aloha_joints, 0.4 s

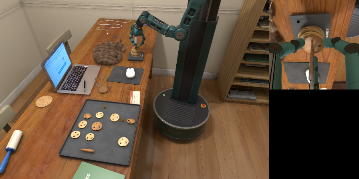R joints 84 10 106 -14 -78 -159, 97 -409 109, 0 0 -100, 28 96 0, 45, tips 0 -31 152, 27 15 152, -27 16 153. Torso joints 707. Base. Camera 1308 119 827, -68 -31 -67, -40 92 -2
[1.464, 0.168, 1.843, -0.251, -1.360, -2.780, 0.31, 0.000, -0.031, 0.152, 0.027, 0.015, 0.152, -0.027, 0.016, 0.153, 0.707, 0.000, 0.000, 0.000]

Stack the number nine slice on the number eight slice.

[1.448, 0.270, 2.049, -0.264, -1.646, -2.824, 0.26, 0.000, -0.028, 0.151, 0.024, 0.013, 0.151, -0.023, 0.014, 0.152, 0.707, 0.000, 0.000, 0.000]
